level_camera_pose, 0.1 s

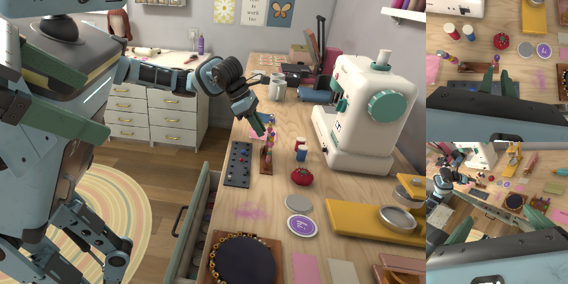R -140 119 281, 62 62 48, 50 17 -85, 110. L 167 381 736, 56 81 -18, -33 1 -94, 18. Base. Camera 529, 2 50 86, 100 -4 0
R465530320562562548550517415110 L542595434556581482467501406018 B500500500

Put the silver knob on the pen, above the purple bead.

L537599431548587487476499403018
